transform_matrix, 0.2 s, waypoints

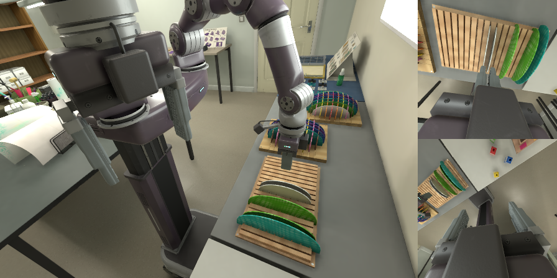R 290 -353 476, 0 0 -100, -43 -90 0, 94. L 450 -6 171, 1 2 -100, -6 -100 -2, 10. Base. Camera 451 -490 613, -39 72 -58, 91 39 -13
right matrix: 0.904 -0.427 -0.005 0.290 -0.427 -0.904 0.003 -0.353 -0.006 -0.001 -1.000 0.476; gripper: 0.094
left matrix: 0.998 -0.063 0.006 0.450 -0.063 -0.998 0.015 -0.006 0.006 -0.015 -1.000 0.171; gripper: 0.010
base: 0.000 0.000 0.000

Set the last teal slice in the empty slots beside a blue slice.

right matrix: 0.904 -0.427 -0.004 0.290 -0.427 -0.904 0.004 -0.353 -0.006 -0.002 -1.000 0.476
left matrix: 0.998 -0.063 0.006 0.448 -0.063 -0.998 0.006 -0.062 0.005 -0.006 -1.000 0.171
